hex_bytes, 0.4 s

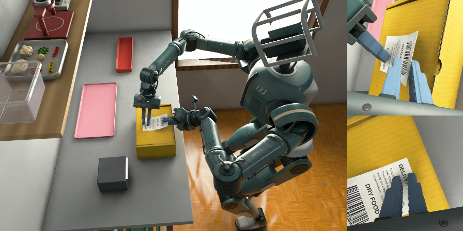R -118 1012 870, -9 89 -45, -99 -5 9, 9. L -26 999 865, -76 54 37, 60 80 5, 12. Base. Camera 1117, 0 74 67, 100 0 0

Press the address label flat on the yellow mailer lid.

84F7C073181280D80ABE17927755C7800800800866800800800
